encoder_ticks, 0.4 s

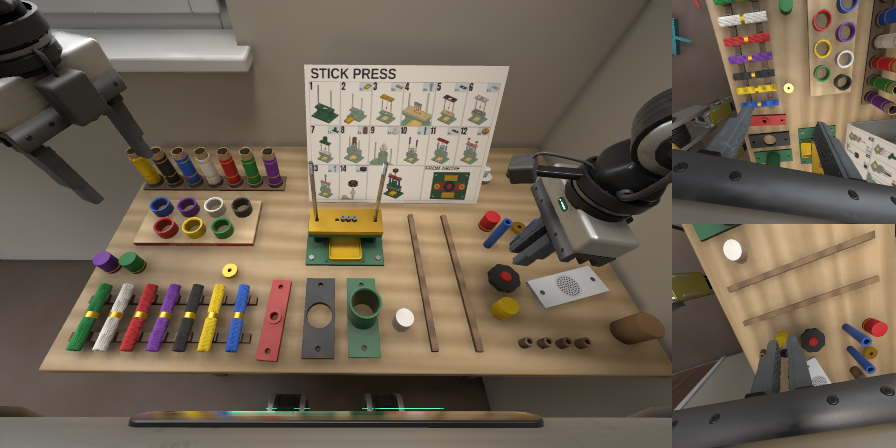R joints 86 80 -93 135 -93 81 -29, 304 -270 191, 1 9 -100, 99 -11 0, 9. L joints 87 65 -68 123 -80 108 -51, 350 261 310, 0 0 -100, 94 -34 0, 69. Torso joints 436. Base. Head 0 55. Camera 112 0 538, 57 0 -82, 0 -100 0
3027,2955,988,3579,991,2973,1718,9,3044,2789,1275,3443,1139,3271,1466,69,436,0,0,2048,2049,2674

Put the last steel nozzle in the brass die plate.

3097,2712,997,3498,1042,3004,1909,0,3048,2787,1278,3440,1144,3276,1467,69,432,0,0,2048,2048,2674
